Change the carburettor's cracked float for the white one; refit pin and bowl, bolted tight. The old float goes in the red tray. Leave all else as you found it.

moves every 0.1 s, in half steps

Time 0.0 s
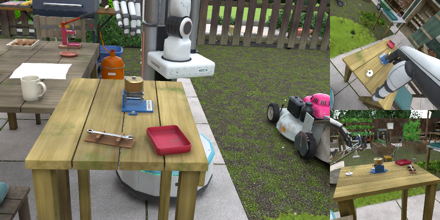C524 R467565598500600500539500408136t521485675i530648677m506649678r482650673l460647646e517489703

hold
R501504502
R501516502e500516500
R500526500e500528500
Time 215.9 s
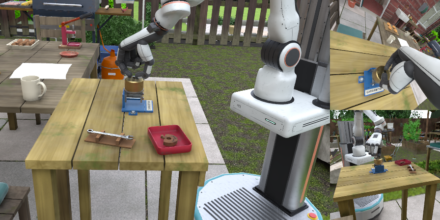C524 R478595529501600501409501541002t524550654i525585657m509562605r486558594l470556584e595488558

R499496503496444502500
R499496503497456504500
R499496503497462504500
R501498502498464501500i499500500
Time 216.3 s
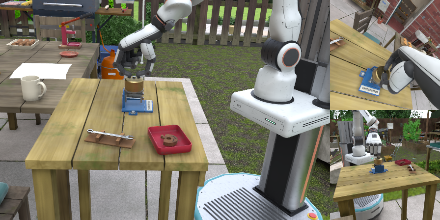C524 R478595529500600501400500505002t524550654i526584657m508562606r485557594l470556584e599486562

R501498502498464501500
R499498503498464501500
R499498503497466499500
R500498500497466499500
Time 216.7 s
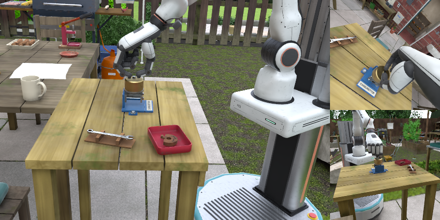C524 R477595529500600501402501478002t524550654i525584657m508562606r485557594l470556584e599486563

R500498500498466501500
R498498501498468501500i500500499
R500500500497468499500
R501500502499464498500i501500500
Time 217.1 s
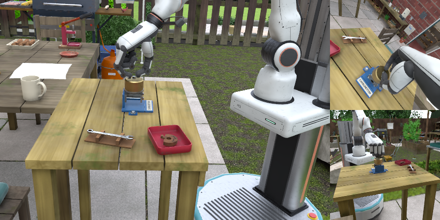C524 R477595529500600501411500454002t524550654i526584656m508562606r485557594l470556584e596487564

R500498500500456500500
R500498500497452499500
R499498498497452499500
R500498500497448499500
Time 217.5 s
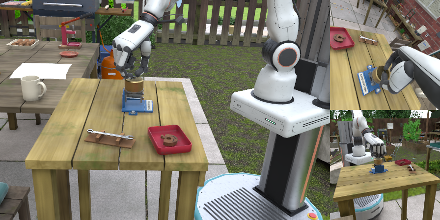C524 R477595529500600501432501426002t524550654i527584657m508562606r485557594l470556584e589489565

R500500500497438499500i499500500
R502500499499424498500
R502500499499414498500
R502500499498406496500
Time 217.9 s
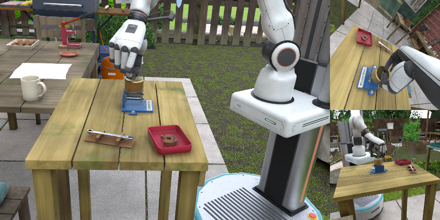C524 R477595529498600501482500402002t524550654i526585657m508562606r485557594l470556584e575494566

R502502499500414496500
R502502499500448496500
hold
hold
